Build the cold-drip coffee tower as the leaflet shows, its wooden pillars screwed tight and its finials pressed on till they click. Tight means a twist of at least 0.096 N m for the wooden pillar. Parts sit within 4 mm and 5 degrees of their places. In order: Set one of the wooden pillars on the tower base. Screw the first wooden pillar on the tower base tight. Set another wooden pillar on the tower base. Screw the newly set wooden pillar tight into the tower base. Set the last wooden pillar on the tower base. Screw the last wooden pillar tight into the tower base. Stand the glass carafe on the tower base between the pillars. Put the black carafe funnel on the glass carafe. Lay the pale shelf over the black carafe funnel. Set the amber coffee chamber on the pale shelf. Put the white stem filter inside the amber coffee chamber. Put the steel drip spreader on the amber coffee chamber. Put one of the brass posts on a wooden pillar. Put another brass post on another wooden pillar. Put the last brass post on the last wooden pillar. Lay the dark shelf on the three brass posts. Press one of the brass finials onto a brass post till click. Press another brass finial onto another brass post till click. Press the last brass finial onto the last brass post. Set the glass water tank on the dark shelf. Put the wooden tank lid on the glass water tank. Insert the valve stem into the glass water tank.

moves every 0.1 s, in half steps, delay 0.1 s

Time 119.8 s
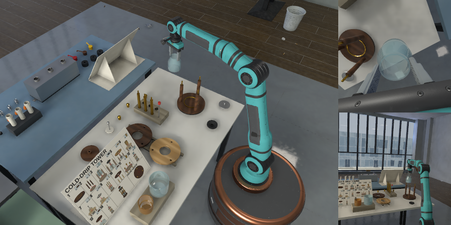C549 R517765604500600500436500577061

R601462427
R595468414
R576468398
R561470389
R543480379
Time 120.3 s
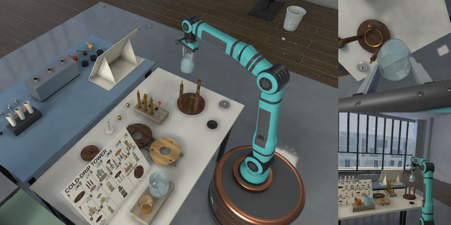C549 R537757587500600500436500577061

R531496379
R520534396
R512574420500500500500
R507608452
R504622476
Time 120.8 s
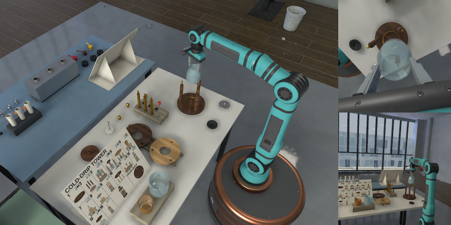C549 R543764564500600500436500577061

R503626491
R502624496
R502614496
R502600499
R502574499
